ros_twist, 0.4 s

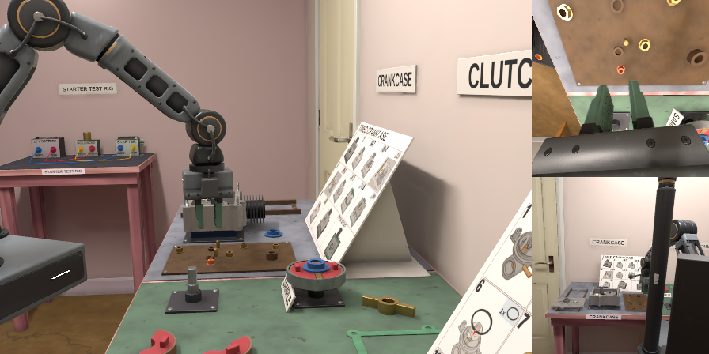R 410 295 91, 0 0 -100, 83 56 -1, 24. Base. Camera 886 -582 354, -36 91 -17, 93 37 -2

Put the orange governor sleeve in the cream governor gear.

twist: {linear: {x: 0.001, y: 0.000, z: -0.086}, angular: {x: 0.00, y: 0.00, z: 0.00}}
gripper: {position: 0.024}
cmd_vel: {linear: {x: 0.000, y: 0.000}, angular: {z: 0.000}}
